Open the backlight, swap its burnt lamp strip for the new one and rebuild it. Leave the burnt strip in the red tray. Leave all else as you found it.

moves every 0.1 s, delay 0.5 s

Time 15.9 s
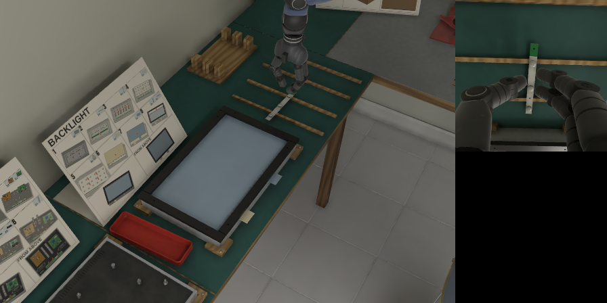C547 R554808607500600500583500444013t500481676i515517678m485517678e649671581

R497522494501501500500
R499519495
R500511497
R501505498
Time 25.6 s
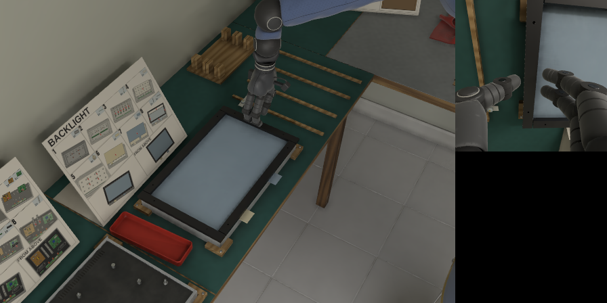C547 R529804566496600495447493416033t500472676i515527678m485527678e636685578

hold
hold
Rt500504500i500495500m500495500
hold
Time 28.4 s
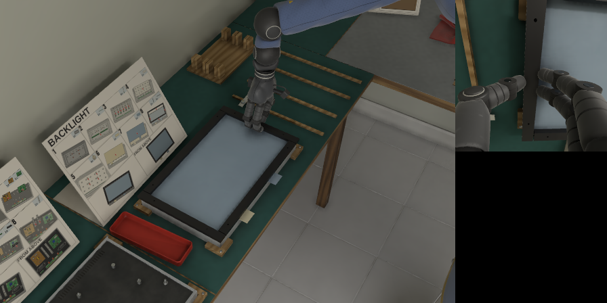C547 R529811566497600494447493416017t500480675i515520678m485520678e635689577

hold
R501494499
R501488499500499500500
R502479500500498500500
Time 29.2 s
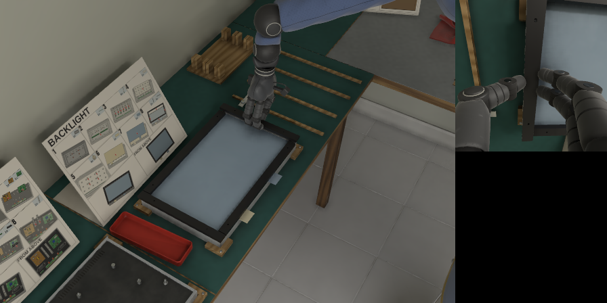C547 R529808566497600494447493416017t500480675i515520678m485520678e635688577

R527497516500481500500
R527498515500481500500
R527500514500481499500
R527498514500481500500
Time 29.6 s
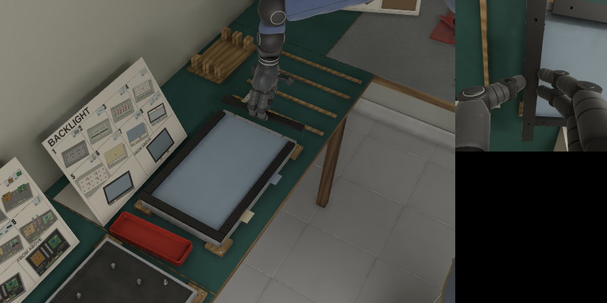C547 R533800568497600494455494411017t500480675i515520678m485520678e639683578

R527498514500481500500
R528498514500481500500
R527498514500481499500
R527498514500481499500
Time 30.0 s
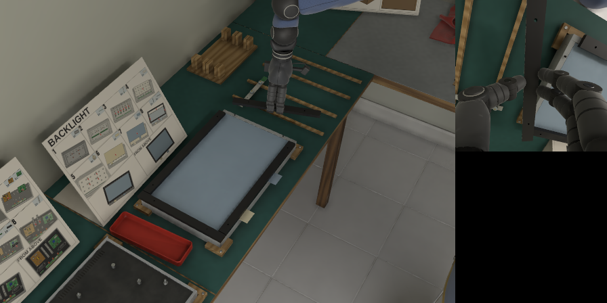C547 R544800574499600493481493402017t500480675i515520678m485520678e647680581

R527498514500481500500e517494501
R528498515500481500500
R528498515500481500500
R527496515500481500500
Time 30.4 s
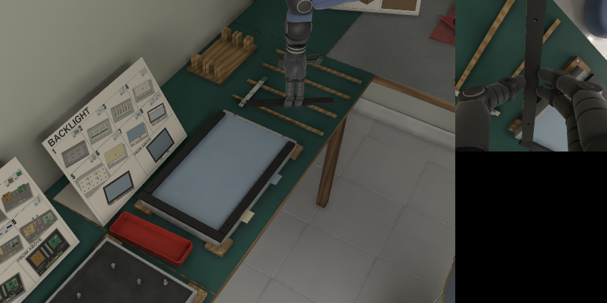C547 R556800581501600493509493401017t500480675i515520678m485520678e657678583

R527499514500481499500
R527498514501481499500
R527498514501481500500
R527498514500482500500
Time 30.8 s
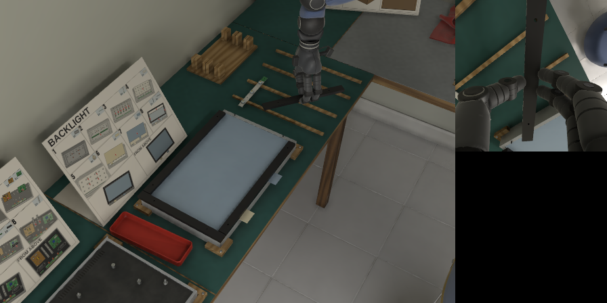C547 R567800587503600493536493407017t500480675i515520678m485520678e665676584

R528500514500482500500
R527507514500481500500e514500500
R526516514501482499500
R517527509501488499500
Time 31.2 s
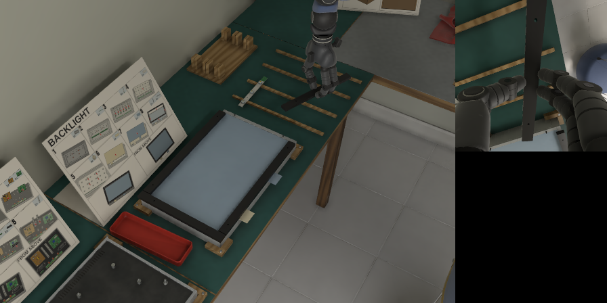C547 R578800594505600495560493420017t500480675i515520678m485520678e674674584

R509536504500494500500
R503534500
R502525499
R501516498
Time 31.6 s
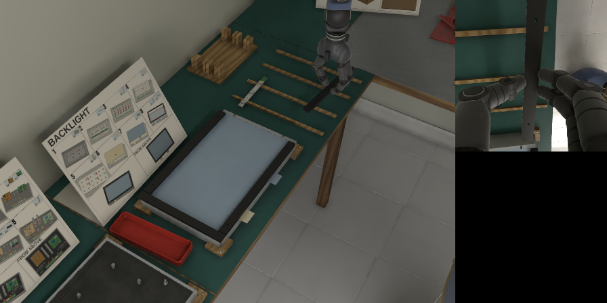C547 R590802600506600496580493440017t500480675i515520678m485520678e683674584

R500510498
R500505499
hold
hold
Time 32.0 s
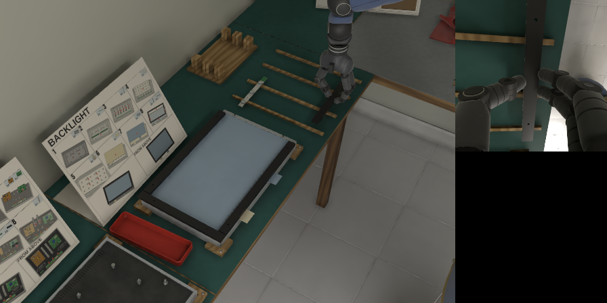C547 R593816603507600496584492447017t500480675i515520678m485520678e682679585

hold
hold
Rt500521490i500480492m500480492
Rt500507497i500493498m500493498
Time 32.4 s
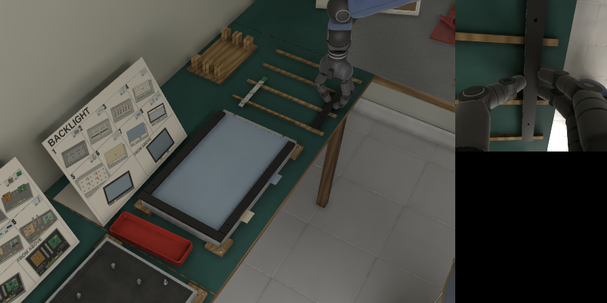C547 R593820602506600496584492447017t500480675i515520678m485520678e681681585

Rt500499500i500501500m500501500
R500498498t500498500i500502500m500502500
Rt500498500i500503500m500503500
Rt500497500i500504500m500504500
Rt500497500
Rt500498500i500503500m500503500
Rt500498500i500502500m500502500
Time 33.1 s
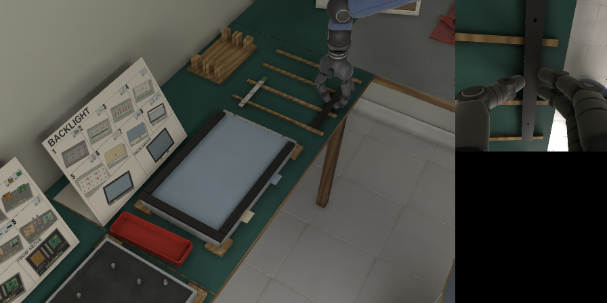C547 R593820602506600496584493447019t500478675i515520678m485520678e681681585

Rt500498501
Rt500498501i500501500m500501500
hold
R500497499t500499500
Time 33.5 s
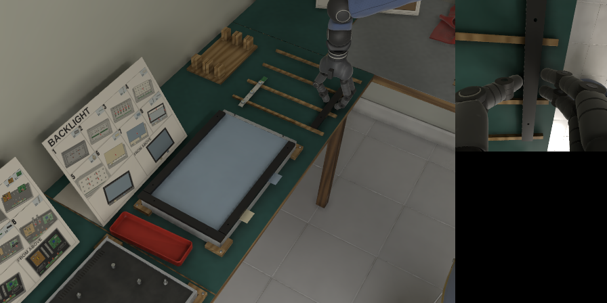C547 R593820602506600496584493447028t500474676i515525678m485525678e681681585

R500494499
R500489499
R500482499e500491500
R499473497
R496460493
R492454486
R481464469501500501500
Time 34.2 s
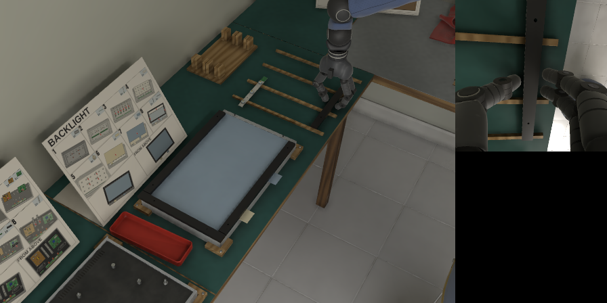C547 R593820602506600496584493447032t500472676i515527678m485527678e682681585

R470481452e481492500
R463493442501500501500e467496499
R462497440e464500499
R463499439500500501500e462503498
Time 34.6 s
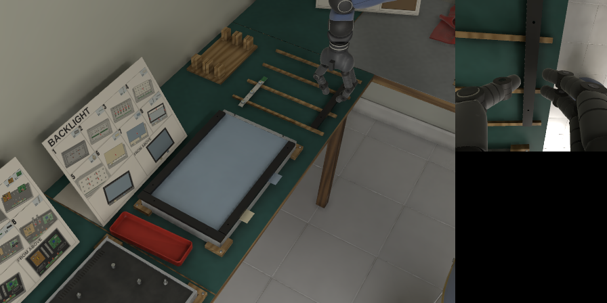C547 R593809602506600497584493447032t500472676i515527678m485527678e684676585

R463499440500500502500e461503497
R463499440500500502500e458503495
R463498441501500502500e458503494
R463498441501500502500e453503491
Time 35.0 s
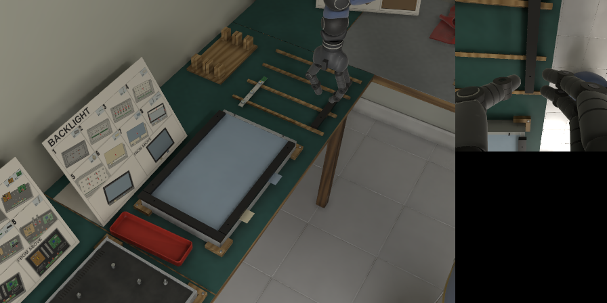C547 R582799585504600499584496446032t500472676i515527678m485527678e678672584

R463499441500500502500e452503489
R462498441500500502500e449503486
R463499441501500502500e450505485
R463499440501500502500e447505481
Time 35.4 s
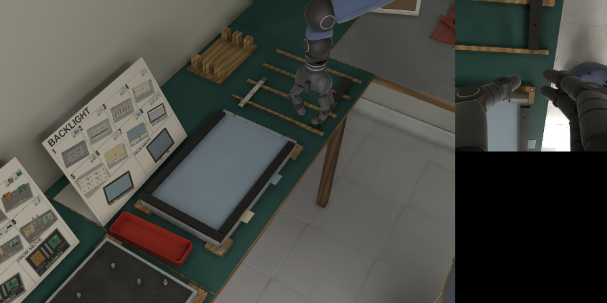C547 R566800561502600500584498446032t500472676i515527678m485527678e661672583

R464499441501500502500e448505479
R466499445e453506479
R469499450500499502500e457506478
R478508463500500502500e469511483
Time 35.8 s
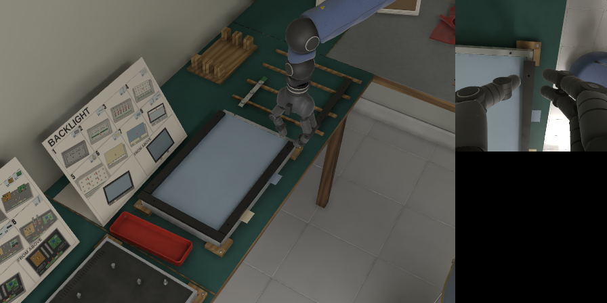C547 R550800537500600501584501446032t500472676i515527678m485527678e640672579

R487512478
R496511491500500501500
hold
hold
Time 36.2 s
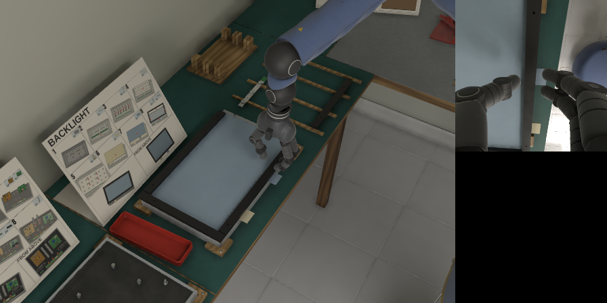C547 R534800514498600503584503446032t500472676i515527678m485527678e618673570

hold
R499507500
R499515500
R500518500
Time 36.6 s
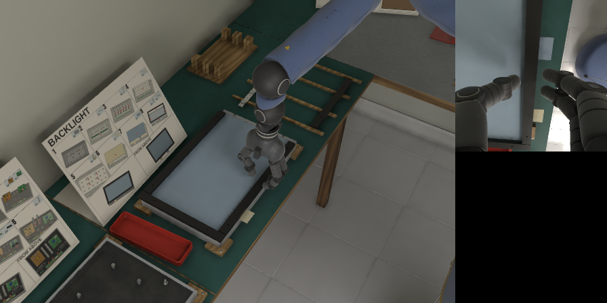C547 R528804503496600503584505446032t500472676i515527678m485527678e608677564

R500514499
R500507499
hold
R501499499
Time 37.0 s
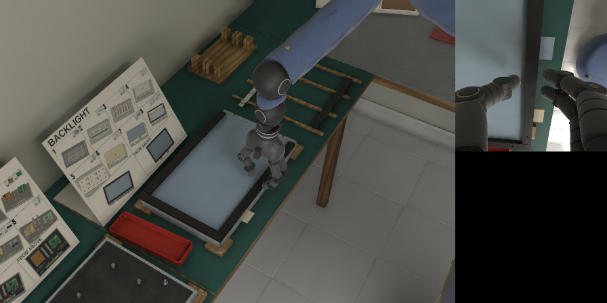C547 R527805503496600503584505447032t500472676i515527678m485527678e608678564

hold
hold
hold
hold
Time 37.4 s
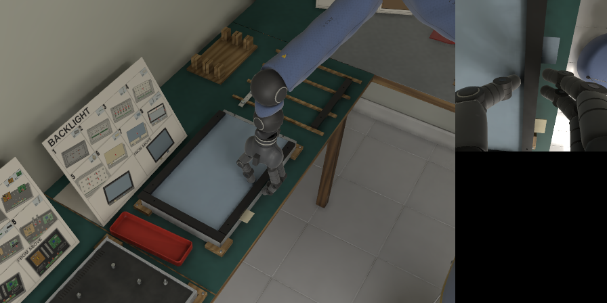C547 R527811504496600503584505447032t500472676i515527678m485527678e607682564

R500499499
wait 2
Rt500503500i500496500m500496500
Rt500504500i500495500m500495500
Ri500495500m500495500
Rt500504500i500495500m500495500
Rt500504500i500499500m500499500
R500500499t500504501i500501500m500501500
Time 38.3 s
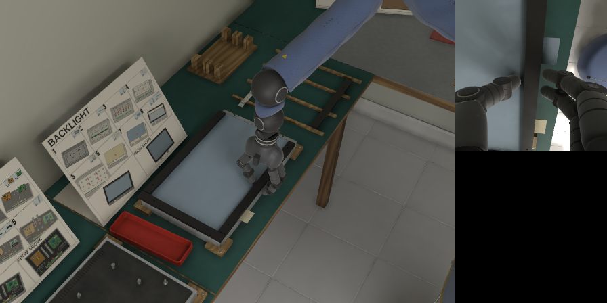C547 R527811504496600503584505447032t500472676i515527678m485527678e607682564

Rt500504501i500501500
Rt500505500
Rt500501499i500498499m500498499
Rt500512495i500489496m500489496
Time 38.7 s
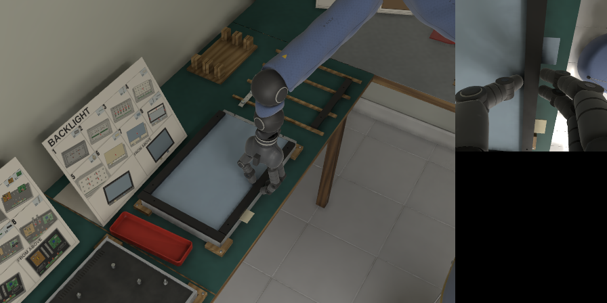C547 R527811504496600503584505447023t500476676i515522678m485522678e607682564

Rt500523490i500480493m500480493
Rt500531484i500474490m500474490
Ri500475490
hold
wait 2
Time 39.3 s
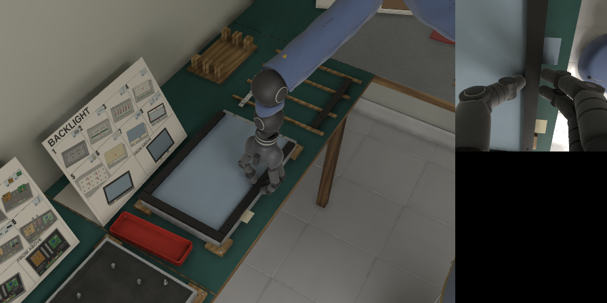C547 R527811504495600503584506447020t500480676i515523678m485523678e607682564

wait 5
R501498499
R501496499
R501494498
R501491498
hold
hold
hold
hold
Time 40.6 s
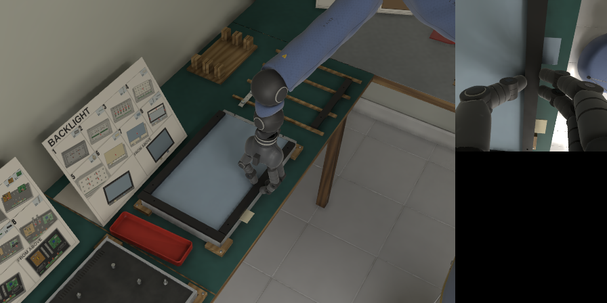C547 R527811504496600503584505447017t500482676i515521678m485521678e607682564

hold
R500494499
R500488499
R501478501
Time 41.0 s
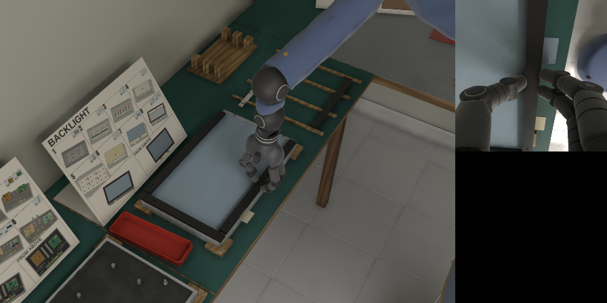C547 R527809504496600503584505447017t500482676i515521678m485521678e607681564

R503473507e510484505
R509479523e519486510
R516490539e530493516
R520496549e540497521
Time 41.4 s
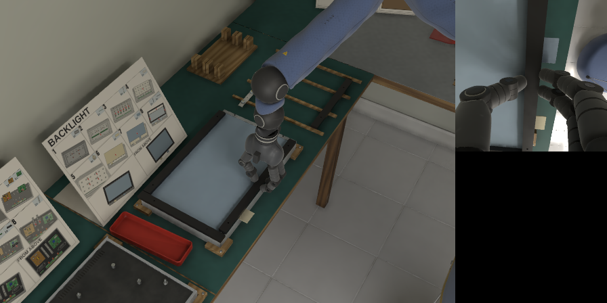C547 R527808504496600503584505447017t500482676i515521678m485521678e607681564

R520500550e540500519
R519498552
R519498550
R520497551
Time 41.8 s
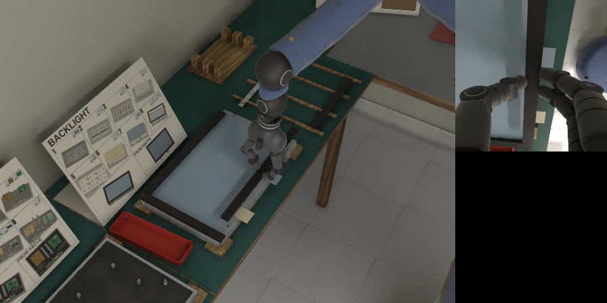C547 R530800510496600503584505447017t500482676i515521678m485521678e612675567

R520499550e535500512
R519498551e533498510
R520498551e533498509
R520499551
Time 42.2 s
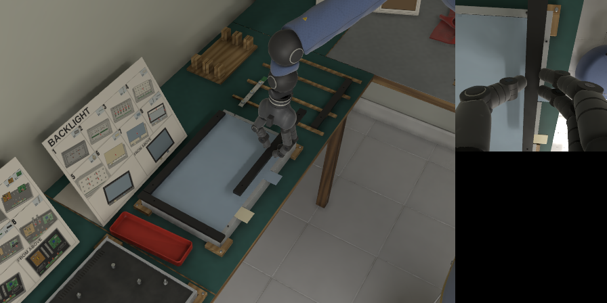C547 R538800532496600503584505447017t500482676i515521678m485521678e628673574

R519498551
R520498551
R520498551501500500500e523499504
R520498551
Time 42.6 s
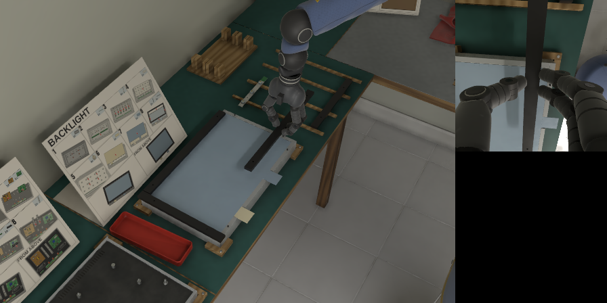C547 R546800554496600502584505447017t500482676i515521678m485521678e644673580

R520498551
R520498550
R520498551
R520498551e510500501
